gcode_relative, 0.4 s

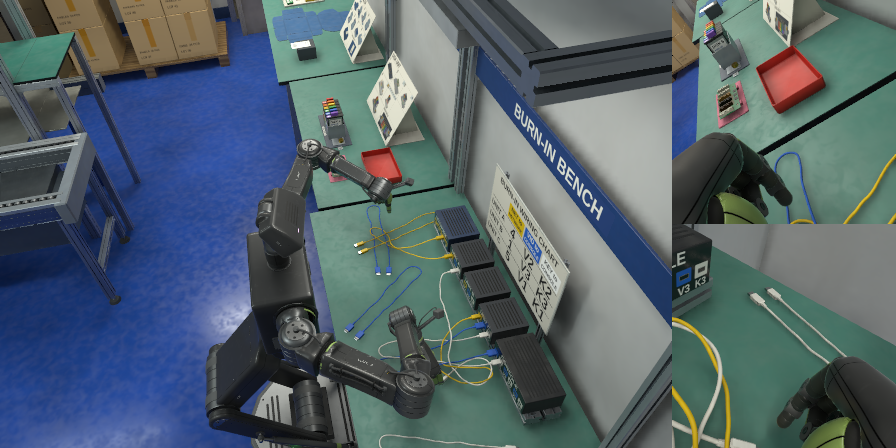R 420 -239 61, 28 4 -96, 12 -99 0, 15, tips 15 26 124, 15 68 126, 6 43 74, -10 40 66, -22 39 60. L 430 402 171, 17 1 -99, 0 -100 -1, 11, tips 15 -28 125, 15 -66 125, 6 -43 74, -10 -40 66, -21 -39 60. Base. Camera 103 -976 1498, 7 71 -70, 98 -17 -8

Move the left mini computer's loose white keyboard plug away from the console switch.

T1 G91 G1 X3.8 Y-1.3 Z-7.0 A0.5 B-4.7 C6.2 S3.8
T1 M100 (thumb) 0.5 6.2 -1.0
T1 M100 (index) 1.3 -5.6 -1.1
T2 G91 G1 X0.0 Y0.0 Z0.0 A0.0 B0.0 C0.0 S11.2
